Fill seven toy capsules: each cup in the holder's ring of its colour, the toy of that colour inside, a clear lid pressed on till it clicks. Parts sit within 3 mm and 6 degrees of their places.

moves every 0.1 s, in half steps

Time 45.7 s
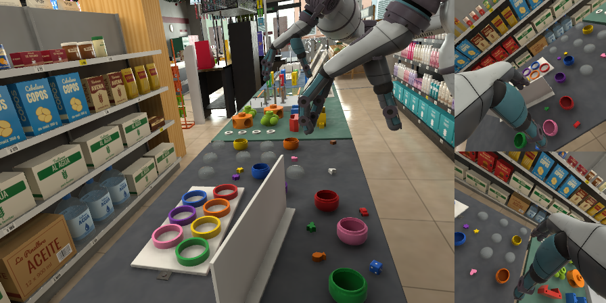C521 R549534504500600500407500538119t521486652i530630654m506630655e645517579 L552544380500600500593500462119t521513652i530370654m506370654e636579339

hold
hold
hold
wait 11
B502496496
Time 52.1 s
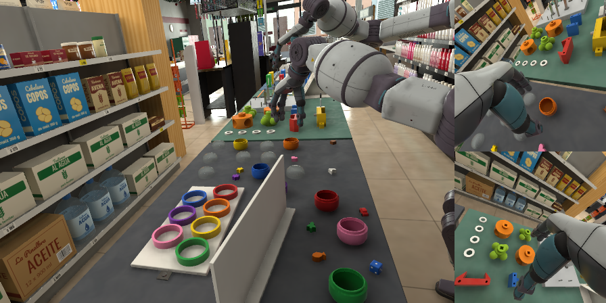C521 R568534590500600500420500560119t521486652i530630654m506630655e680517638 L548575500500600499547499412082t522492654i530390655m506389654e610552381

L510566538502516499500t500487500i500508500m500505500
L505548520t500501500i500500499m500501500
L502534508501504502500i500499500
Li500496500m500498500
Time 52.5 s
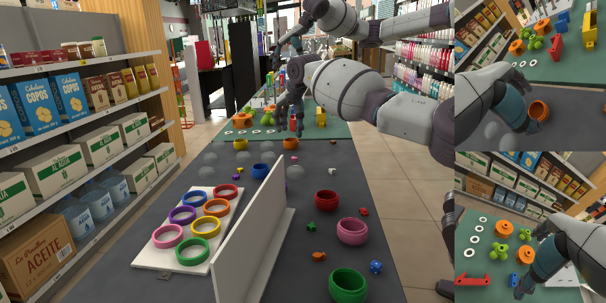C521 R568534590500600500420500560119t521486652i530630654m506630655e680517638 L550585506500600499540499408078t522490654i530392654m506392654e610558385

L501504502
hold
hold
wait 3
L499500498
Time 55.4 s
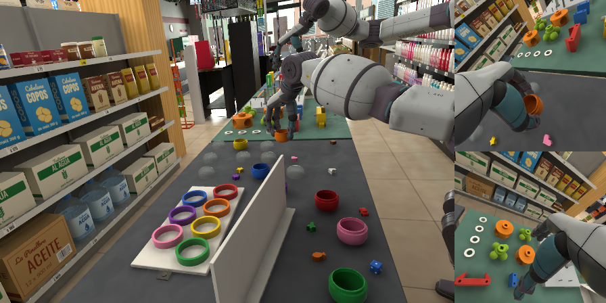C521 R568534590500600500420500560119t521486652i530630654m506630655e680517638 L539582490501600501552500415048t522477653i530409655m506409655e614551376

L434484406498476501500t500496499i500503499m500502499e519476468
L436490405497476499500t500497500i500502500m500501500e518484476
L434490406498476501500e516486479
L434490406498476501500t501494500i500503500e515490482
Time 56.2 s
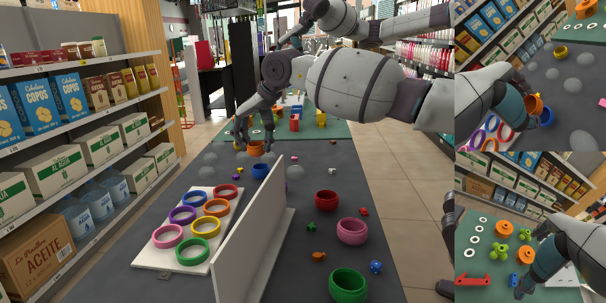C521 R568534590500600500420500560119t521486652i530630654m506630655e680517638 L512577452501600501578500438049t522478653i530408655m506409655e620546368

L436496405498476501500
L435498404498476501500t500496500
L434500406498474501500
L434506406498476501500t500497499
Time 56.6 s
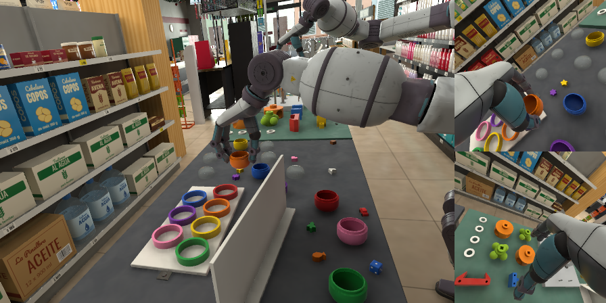C521 R568534590500600500420500560119t521486652i530630654m506630655e680517638 L499576433501600501588500452050t522478654i530408655m506409655e619544368

L435510408498476501500
L438520413498476501500t500498500
L443526422498478501500t500497500
L457538437498484501500t500495499i499503499
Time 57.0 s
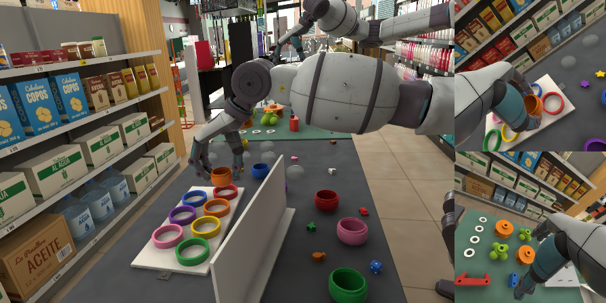C521 R568534590500600500420500560119t521486652i530630654m506630655e680517638 L486580415501600501594499467050t522479653i530408655m506409655e616542369

L468540456499488503500t500495499
L483538478t500496500
L492530491t500494500
Lt500493499i500504499m500502499
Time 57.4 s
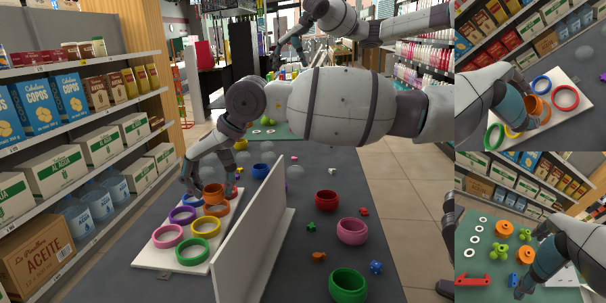C521 R568534590500600500420500560119t521486652i530630654m506630655e680517638 L482587409501600501596500472049t522478653i529409654m506409655e615544371

L500506500498500501500i500504500
Lt500494499
hold
hold
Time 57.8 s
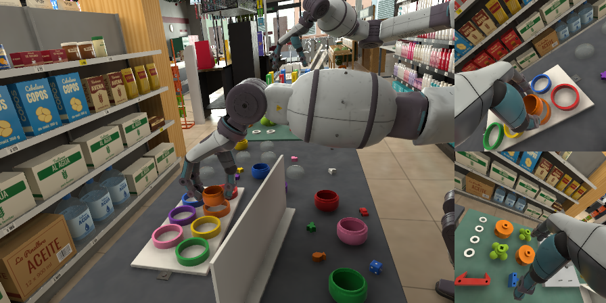C521 R568534590500600500420500560119t521486652i530630654m506630655e680517638 L482587409500600500596500472049t522478653i529408655m506409654e615544371

L503512501t500495500
L505522501497498499500
L505528501t500495500i500503500
L501522502t500496500
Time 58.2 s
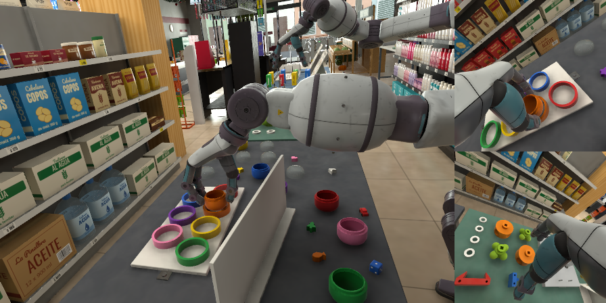C521 R568534590500600500420500560119t521486652i530630654m506630655e680517638 L482591409500600499596499472049t521478653i529409655m506409654e616546371

L501518502i500502500m500501500
L500510500t500497500
L500506500i500501499
Lt500498499
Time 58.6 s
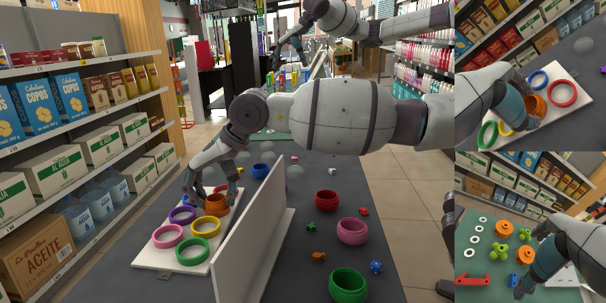C521 R569534590500600500420500560119t521486652i530630654m506630655e680517638 L482593409500600499596500472050t521479654i530409655m506409654e616547371

hold
Lt500496499i500502500
Lt501493500i500503500
Lt500496500i500502500
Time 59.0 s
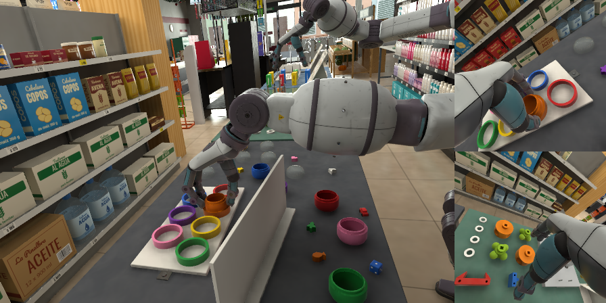C521 R569534590500600500420500560119t521486652i530630654m506630655e680517638 L482593409500600499596500472049t521479653i530409655m506409654e616547371

L500504500502500499500t500501500i500500499
Li500499500m500499500
Lt500502500
L502502499i500498500m500498500
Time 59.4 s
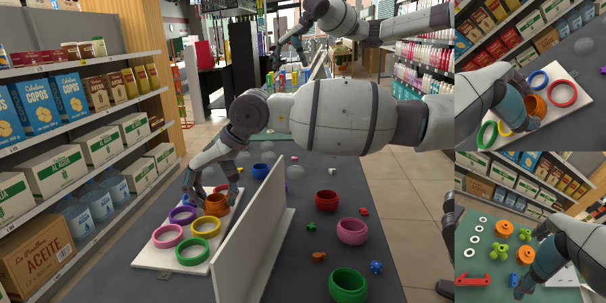C521 R568534590500600500420500560119t521486652i530630654m506630655e680517638 L482593409500600500596500472052t521480653i530408655m506409654e616547371

L502500499t500501500i500498500m500497501
L500492500t500505500i500494500m500493501
L498482501t500508500i500491500m500487501
L501468502t500510500i500489500m500485500
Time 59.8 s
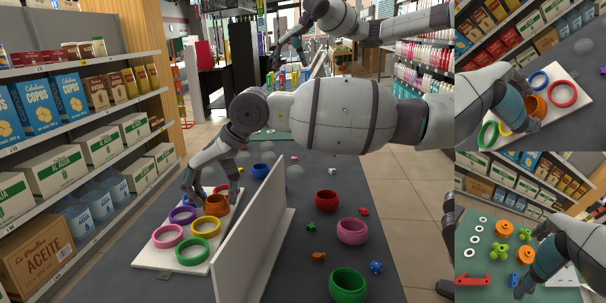C521 R568534590500600500420500560119t521486652i530630654m506630655e680517638 L482591409500600500596500472062t521485653i530402655m506402655e616546371

L504454502t500510500i500489500m500488500
L513438511500504500500t500506500m500494500
L527422526500508500500
L549426541500510500500
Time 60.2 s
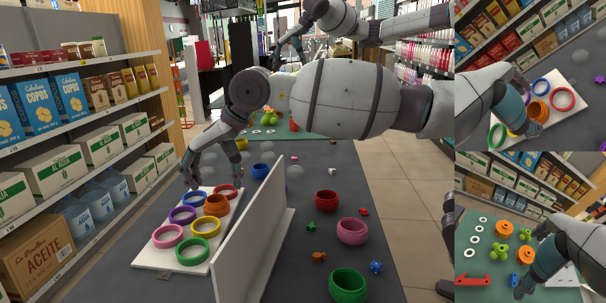C521 R568534590500600500420500560119t521486652i530630654m506630655e680517638 L485580411500600500595500470082t521493653i530391655m506391655e617542369

L571438554499514498500
L589460557501518497500
L599476556501522497500
L607494542501524497500
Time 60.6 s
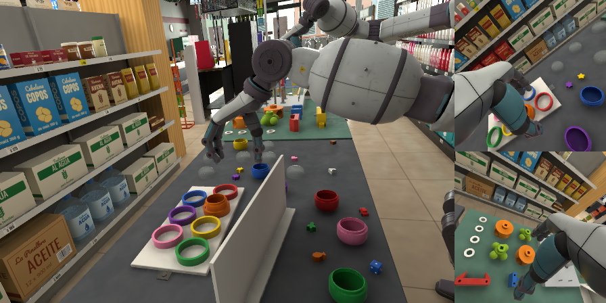C521 R568534590500600500420500560119t521486652i530630654m506630655e680517638 L501570422499600500591500459082t521494653i530391655m506391655e624546365

L614504524501526497500
L616512500501526497500
L613514479501526497500
L608518458501526497500
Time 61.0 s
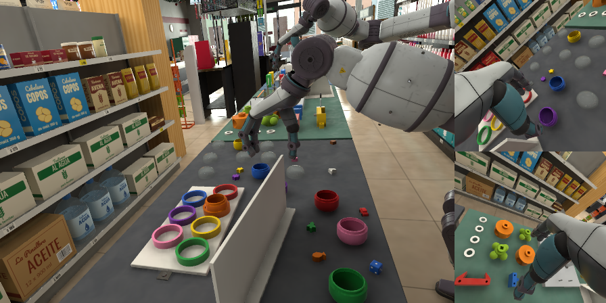C521 R568534590500600500420500560119t521486652i530630654m506630655e680517638 L524571423499600499583501444082t521494653i530391655m506391655e640558363

L600524442500526496500
L589532430500522496500
L575538426500518496500
L559544434501516497500
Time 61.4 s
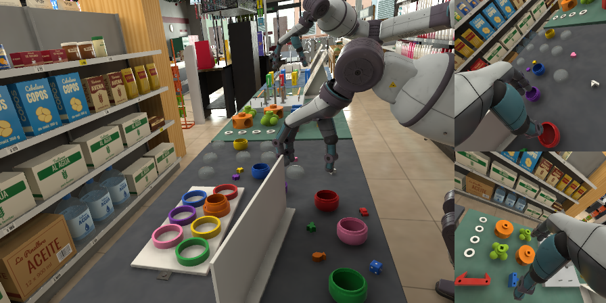C521 R568534590500600500420500560119t521486652i530630654m506630655e680517638 L542577411499600500573500432082t521494653i530391655m506391655e658567361

L543546447501512497500
L526544464
L512536481498502497500
L503524494499502498500
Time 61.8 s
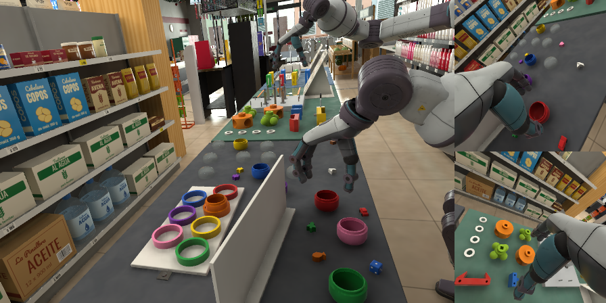C521 R568534590500600500420500560119t521486652i530630654m506630655e680517638 L549585403500600500569500428082t521494653i530391655m506391655e666570362

hold
hold
hold
hold
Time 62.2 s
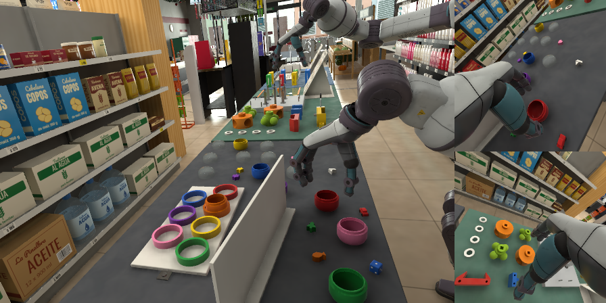C521 R568534590500600500420500560119t521486652i530630654m506630655e680517638 L549586402500600500569500427082t521494653i530391655m506391655e667570362

L500526500t500497500i500502500m500502500
L498548501t500494500i500506500m500505500
L500550500t500491500i500509500m500509500
L498530501t500489500i500510500m500510500
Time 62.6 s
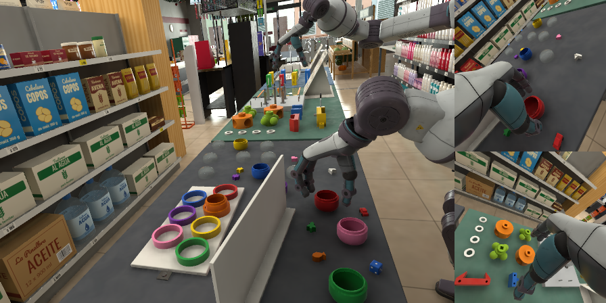C521 R568534590500600500420500560119t521486652i530630654m506630655e680517638 L549594403501600500569500427069t521487653i530398655m506397655e668572363

L500516500t500489500i500511500m500511500
Lt500491500i500505500m500505500
Lt500498500i500505500m500505500
L500498500t500498500i500503500m500504500
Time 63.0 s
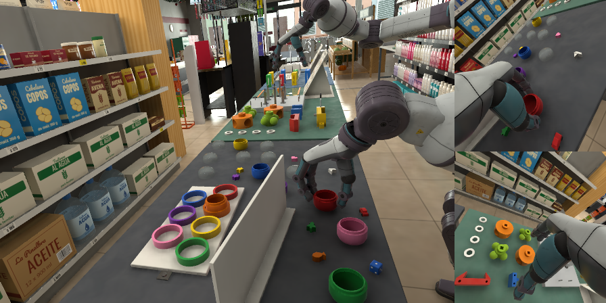C521 R568534590500600500420500560119t521486652i530630654m506630655e680517638 L549595403500600500569500427053t521479653i530406655m506406655e669573364

L500492500t500498500m500502500
L499484503t501486498i500508499m500504499
L498470508500498500500t502477495i500514497m500506498
L495460519500496500500t502481496i500512497m500505498
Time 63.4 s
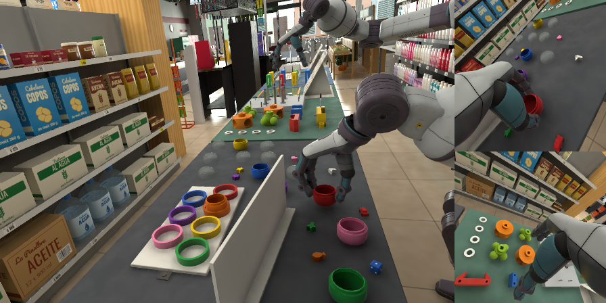C521 R568534590500600500420500560119t521486652i530630654m506630655e680517638 L548591404500600500569500428047t521475653i530407654m506408654e668572363

R500500500 L485452541500494500500t501485497i500512498m500506499
L474454566500490500500t501489499i500510499m500504500
L460460583500484500500t500491499i500508499
L451470591500482500500t500493499i500507499m500503499
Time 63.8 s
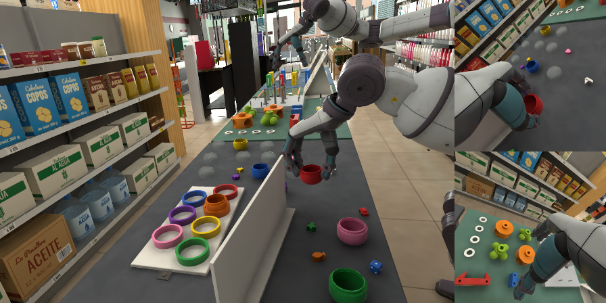C521 R568534590500600500420500560119t521486652i530630654m506630655e680517638 L542582417501600500575499434047t521476653i530408655m505409655e660569363

L440478588500480500500t500494499i499505499m500501499
L429482581500478500500t501496500i499504500
L416486567501476502500t501496500i500503500
L407490554501476502500t501497500i500503500
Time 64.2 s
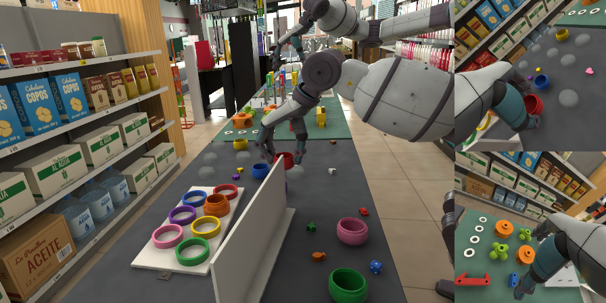C521 R568534590500600500420500560119t521486652i530630654m506630655e680517638 L528579433502600499585498447049t522478653i530408655m505409654e642563365

L397494534501476502500m501500500
L393496515502476503500
L391500496502478503500i500502500
L393506483499480503500
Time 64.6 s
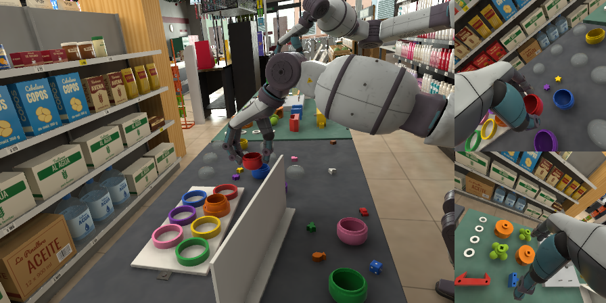C521 R568534590500600500420500560119t521486652i530630654m506630655e680517638 L506578435502600500592498461049t522478653i530407655m506408654e626555369

L399512473499482503500t500497499
L412520468500484504500i500503499
L432530470500488504500
L453534479499492503500t500494499i500504499
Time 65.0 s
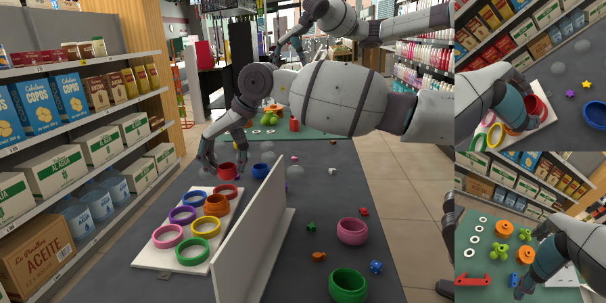C521 R568534590500600500420500560119t521486652i530630654m506630655e680517638 L490583430501600500595499470050t521478653i530407654m506408654e616550374

L474534487t500491499i500506499m500502500
L489528493501498502500t501489499i500507499m500503500
L498518497i499508499
Li499507499
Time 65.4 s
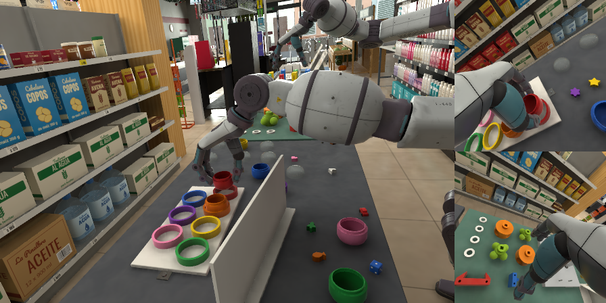C521 R568534590500600500420500560119t521486652i530630654m506630655e680517638 L487587428501600500596499472048t521476653i530408654m506409655e615552376

Lt501492499
Lt501494499i500505499m500502499
Lt501495500m500501500
L502506499498500501500t500496500i500504500
L504518500
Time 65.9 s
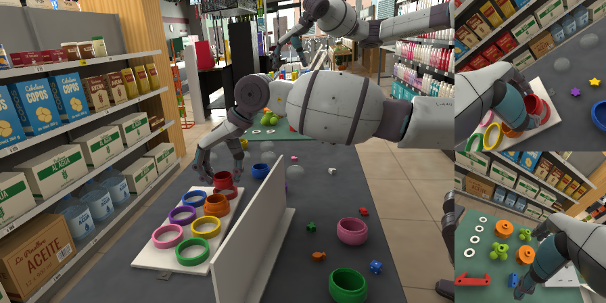C521 R568534590500600500420500560119t521486652i530630654m506630655e680517638 L488588428500600500596499472049t522478653i530408654m506409655e615552376

L504528500498498501500i500503500
L502528499t500496500
L500520500t501497500m499500500
L500512500i500502500
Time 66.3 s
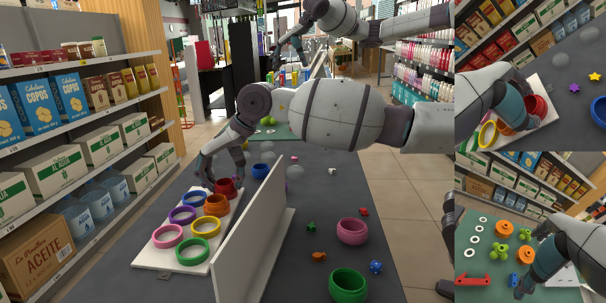C521 R568534590500600500420500560119t521486652i530630654m506630655e680517638 L488593428500600499596500472049t521478654i530408655m506409655e616554376

L500506500t501498500
Lm500499500
L500506500
Lt500498499
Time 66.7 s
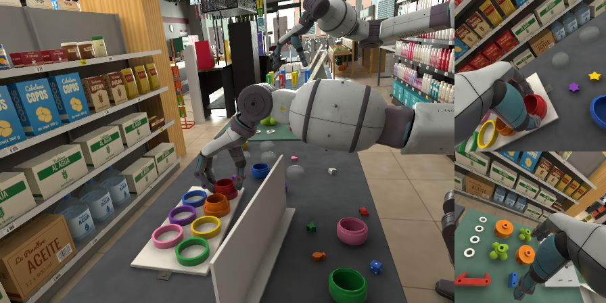C521 R569534590500600500420500560119t521486652i530630654m506630655e680517638 L488593428500600499596500472050t522478654i530407655m505409654e617555376

Lt500497499
hold
L500504500502500499500t500499500i500501500
Lt500501501i500499500
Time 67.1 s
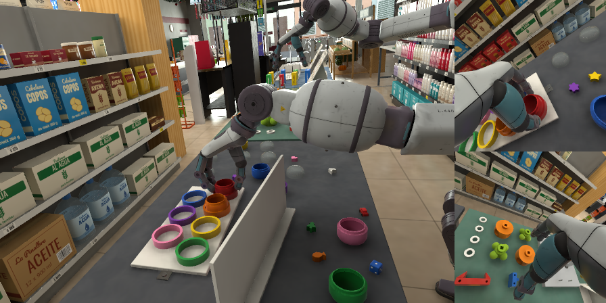C521 R569534590500600500420500560119t521486652i530630654m506630655e680517638 L488593428499600499596500472050t522478653i530407655m505409654e617555376

L500504500501500497500m500499500
Lt500501500i500499500m500498500
L500502500t500501500i500498500m500498500
L500496500t500503500i500497500m500495501
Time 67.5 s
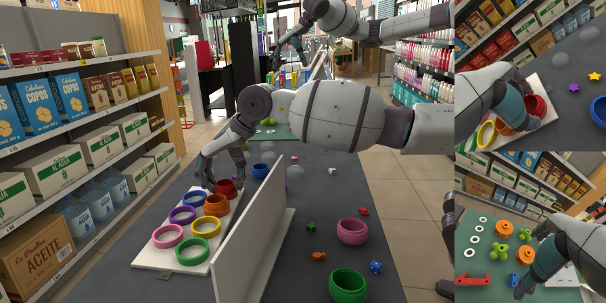C521 R568534590500600500420500560119t521486652i530630654m506630655e680517638 L488593428500600500596500472052t522480654i530406655m505408653e616555376

L500488500t500506500i500493500m500491501
L500476500t500508500i500491500m500487501
L502464508t500510499i500489499m500488500
L503458521502498499500t500509499i500491499m500491500
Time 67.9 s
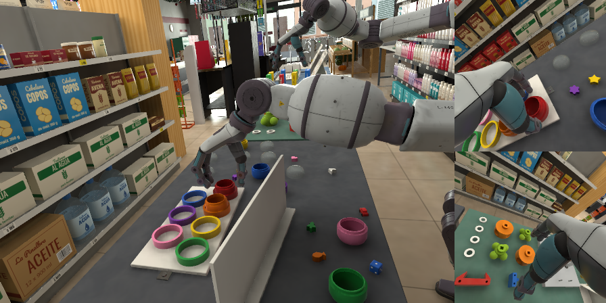C521 R568534590500600500420500560119t521486652i530630654m506630655e680517638 L488589429500600500596499472071t521488654i530396655m505395655e616553376

L507456549502496499500
L511458575500492500500
L513464594500490500500t500501500
L516474604500490500500e468514541
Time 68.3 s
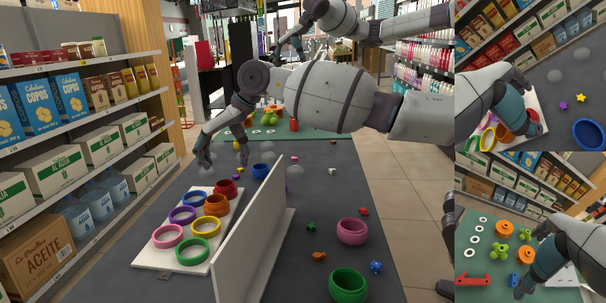C521 R568534590500600500420500560119t521486652i530630654m506630655e680517638 L490580442500600500597500477082t521494653i530391654m505391654e611552379

L516482608500488500500
L517486610500488500500
L517490610500488500500
L517492610500490500500
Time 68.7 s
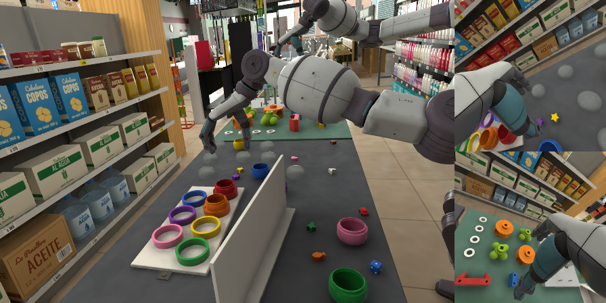C521 R568534590500600500420500560119t521486652i530630654m506630655e680516638 L494577464501600500599500486082t521494653i530391654m505391654e605556390

L516496611500490500500
L516496611500490500500
L517500610500488500500
L516502608500488500500
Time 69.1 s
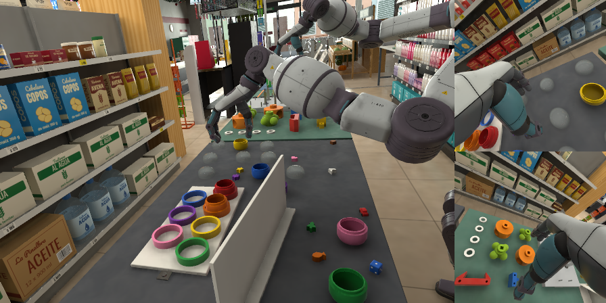C521 R568534590500600500420500560119t521486652i530630654m506630655e680516638 L497577486501600500600500493082t521494653i530391654m505391654e598562406

L517506610500488500500
L516510608500490500500
L516516604500490500500
L514522591500490500500
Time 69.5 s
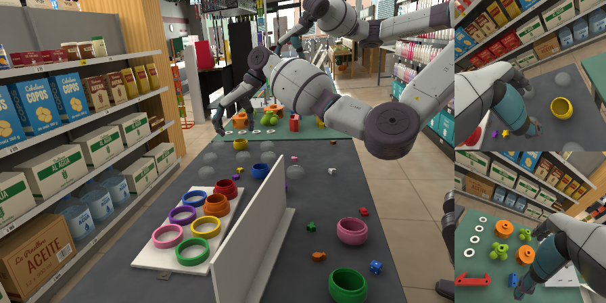C521 R568534590500600500420500560119t521486652i530630654m506630655e680516638 L501578508501600500600499501082t521494653i530391654m505391654e593567424

L513530574500492500500
L508534553
L505532529500498500500
L503526512
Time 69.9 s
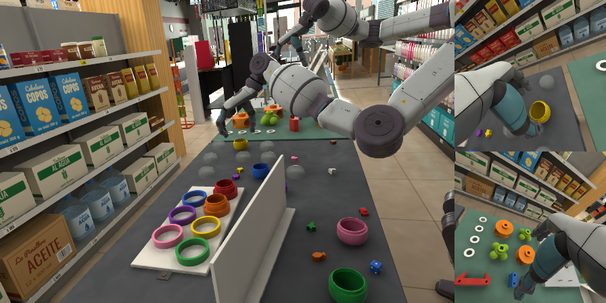C521 R568534590500600500420500560119t521486652i530630654m506630655e680517638 L503585520501600500600499505082t521494653i530391654m505391654e593571434

hold
L500506500
hold
hold
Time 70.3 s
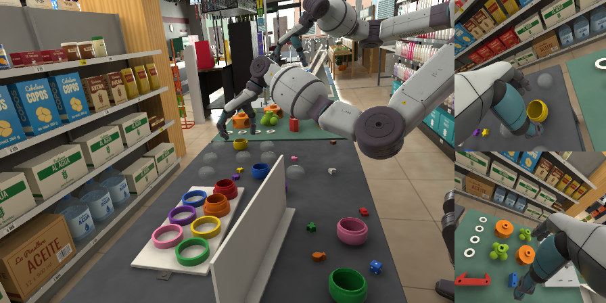C521 R568534590500600500420500560119t521486652i530630654m506630655e680516638 L503586520501600500600499506082t521494653i530391654m505391654e594572434

L499524498498498501500t500495500i500505500m500504500
L499546498t500491500i500508500m500507500e509510492
L500552500t500489500i500511500m500510500
L498532501t500488500i500511500m500511500
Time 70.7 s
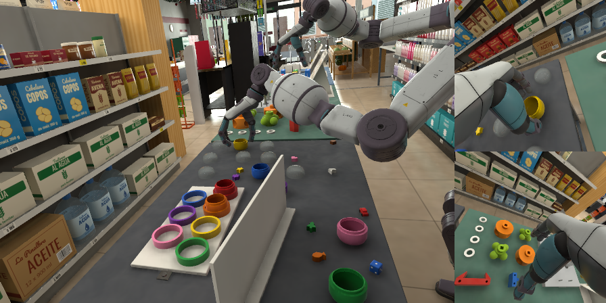C521 R568534590500600500420500560119t521486652i530630654m506630655e680517638 L503594520501600499600499506065t521485653i530400654m505399655e595573433

L500516500t500490500i500505500m500511500
Lt500497500i500505500m500505500
Lt500498500i500504500m500504500
L500498500t500498500
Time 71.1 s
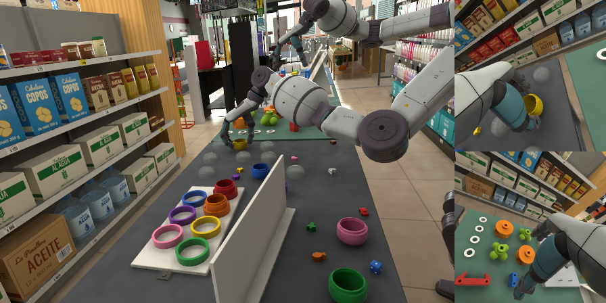C521 R568534590500600500420500560119t521486652i530630654m506630655e680517638 L503595520500600499600500506052t521479653i530407654m505407655e596574433

L500492500t500496500
L499484498t501486498i500507499m500505499
L498468492t502477496i499513498m501507498
L495456480500502500500t501482497i499511498
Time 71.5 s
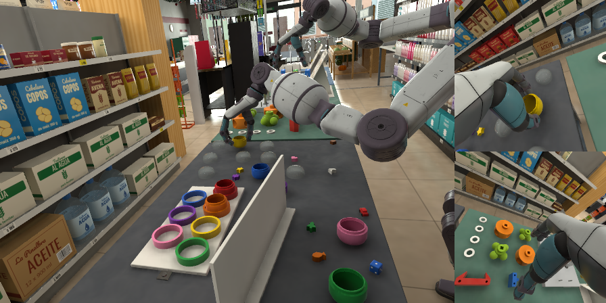C521 R568534590500600500420500560119t521486652i530630654m506630655e680517638 L502591519500600500600500506047t522475653i530407654m506409654e595573433

L491450452500504500500t501485497m501508498
L485452423500506500500t500489498i500509499m500506499
L480460401500508500500t500491499i500507499m500505499
L479470392500508500500t500493499i500505499m500503499e511468411
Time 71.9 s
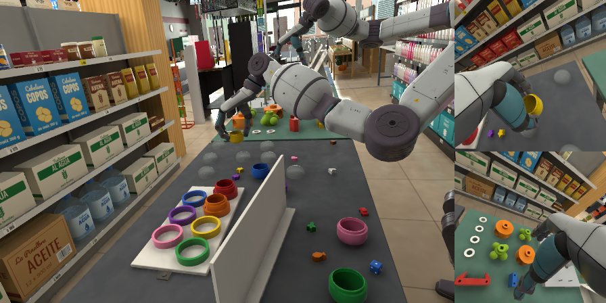C521 R568534590500600500420500560119t521486652i530630654m506630655e680517638 L499582503500600499600500502047t521476653i530408654m506410654e595568423

L477480388500508500500t500494500i500504500m500503500e516466408
L479484387500508500500t500495500i500503500m500502500
L478488386500510500500t500496500i500502500
L478490386500508500500t500496499
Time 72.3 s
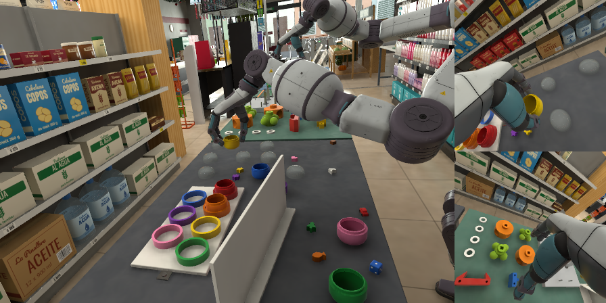C521 R568534590500600500420500560119t521486652i530630654m506630655e680517638 L495579480500600499600500495049t521478654i530408655m506409655e598562404

L476490387500508500500t500497500i500502500m500502500
L476492387500508500500t500498500i500501500m500501500
L478492386500508500500
L478492386500508500500
